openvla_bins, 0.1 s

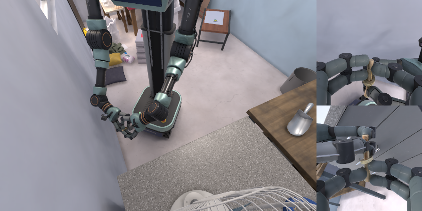R -156 120 777, 74 64 -19, -53 74 41, 2, tips 0 -12 130, 12 6 130, -12 8 130. L -179 128 746, -76 44 48, -50 -87 1, 3, tips 0 11 128, 12 -8 130, -12 -9 130. Camera 1455, -4 -55 -84

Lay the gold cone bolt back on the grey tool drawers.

128 128 128 128 128 128 2 128 126 129 128 130 129 128 130 129 128 128 128 128 128 128 0 128 128 128 128 128 128 128 128 128
